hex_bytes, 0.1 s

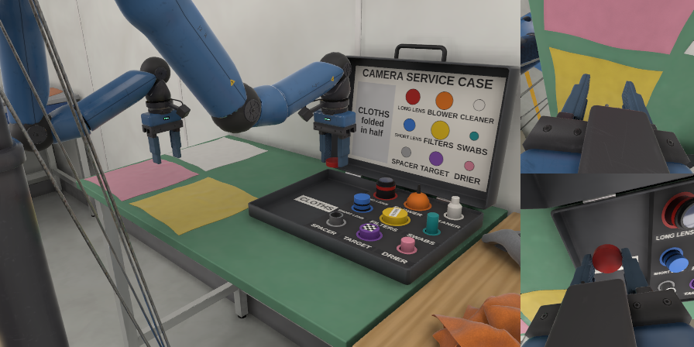R 162 398 1106, 0 100 0, 67 0 -74, 43. L -275 395 1195, 0 100 0, 75 0 67, 51. Base. Camera 498, -2 36 93, 100 6 0

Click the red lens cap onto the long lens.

83D8E67E5800800800A51800800800800800800752800800800
